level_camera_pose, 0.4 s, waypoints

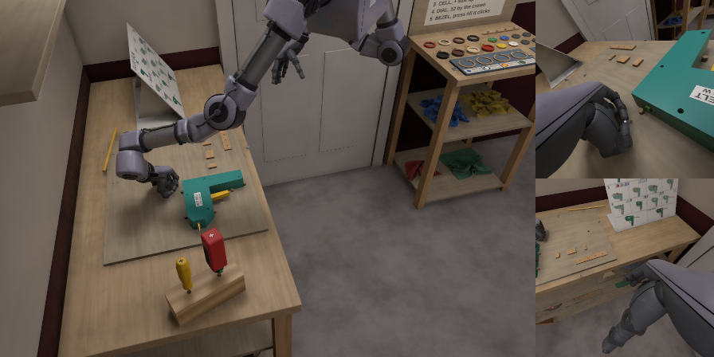R 46 796 1396, 11 82 -56, -83 39 41, 96, tips 15 -12 123, 26 105 124, 5 106 125, -16 106 122, -40 102 103. L -350 977 993, 18 98 -9, -20 -6 -98, 0, tips 16 -37 108, 22 -56 109, 5 -44 70, -11 -40 62, -27 -38 56. Base. Camera 1846, -2 68 73, 100 4 0
R512699599511582444417539541096t500500500i500500500m500500500r500500500l500500500 L413744498518598491480494402000t500500500i500500500m500500500r500500500l500500500 B500500500

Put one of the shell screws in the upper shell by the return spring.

L413743498t501498499i500502499m500500499r500499498l500499499
